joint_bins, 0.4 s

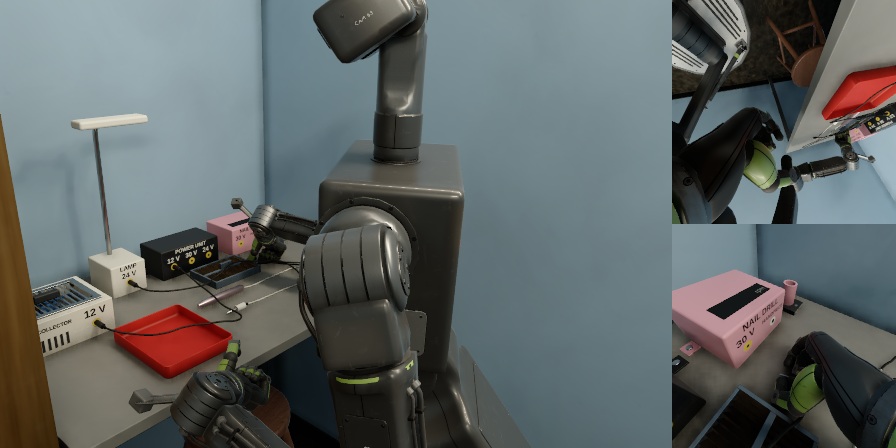R joints 8 43 8 78 1 -75 108, 437 -652 -1, 44 -13 -89, -32 -95 -2, 9, tips 18 30 107, 18 64 108, 6 44 74, -10 41 65, -22 39 60. L joints -16 13 -17 130 65 -79 128, 260 -32 98, 11 -97 19, 12 21 97, 14, tips 17 -27 106, 17 -67 107, 7 -44 74, -10 -41 66, -22 -39 59. Torso joints 426. Base. Camera -28 733 624, 16 -93 -33, -98 -18 2

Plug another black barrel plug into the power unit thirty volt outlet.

128 128 128 129 128 127 127 5 128 132 128 128 124 128 128 128 128 128 128 128 128 128 128 128 128 128 128 128 128 128 38 128 128 128 128 128 128 128 128 128 128 128 128 128 128 128 128 128 128 128
